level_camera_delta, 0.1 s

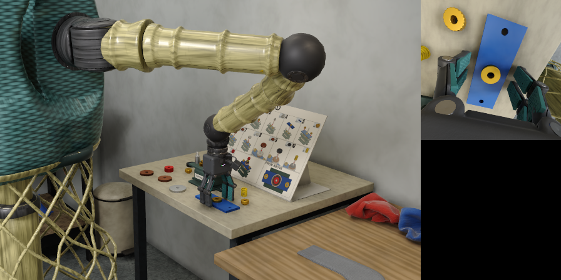R 26 689 1719, 0 100 0, -79 0 -61, 76. Base. Camera 708, 0 28 96, 100 -1 0

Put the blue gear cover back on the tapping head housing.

R500499500500500500460 B500500500
